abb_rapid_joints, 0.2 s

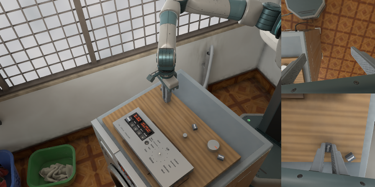R joints 109 52 -114 98 -80 79 57, 617 -352 46, 0 0 -100, -23 -97 0, 17. L joints 120 49 -90 110 -64 104 -116, 509 261 268, 0 0 -100, 0 100 0, 128. Torso joints 711. Camera 1179 242 1049, -37 -53 -76, -76 64 -8
T_ROB_R: MoveAbsJ [108.5,51.6,-113.9,98.2,-80.1,79.4,56.5], vmax, fine, tool0;
T_ROB_R: g_MoveTo 16.9;
T_ROB_L: MoveAbsJ [119.5,48.7,-90.1,109.7,-63.8,103.6,-115.7], vmax, fine, tool0;
T_ROB_L: g_MoveTo 128.0;
Set_torso [711.0];

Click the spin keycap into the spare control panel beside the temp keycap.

T_ROB_R: MoveAbsJ [110.6,51.3,-112.8,97.5,-78.3,82.1,56.5], vmax, fine, tool0;
T_ROB_R: g_MoveTo 0.0;
